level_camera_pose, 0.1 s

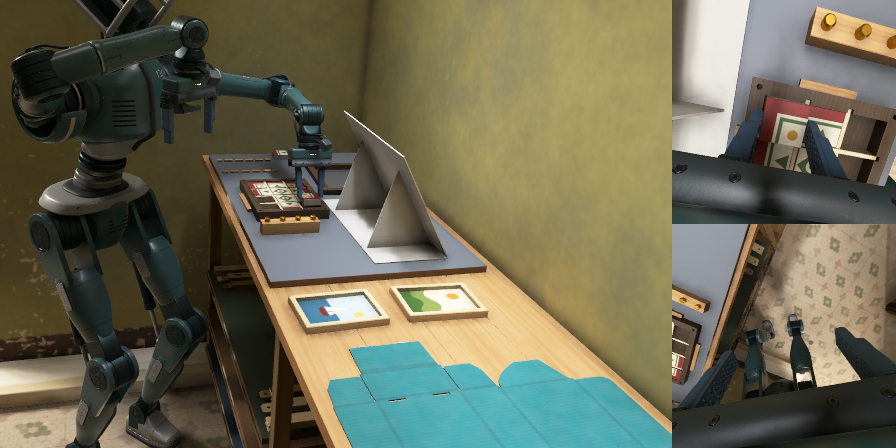R -280 415 1446, 0 100 0, -54 0 -84, 110. L -16 653 1777, 8 97 -25, -95 0 -30, 47. Base. Camera 1590, 3 38 92, 100 -8 0
R430604611500600500446500416110 L496663694508597475405500470047 B500500500

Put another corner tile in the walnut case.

R430604612 L496664695508596475405500470038
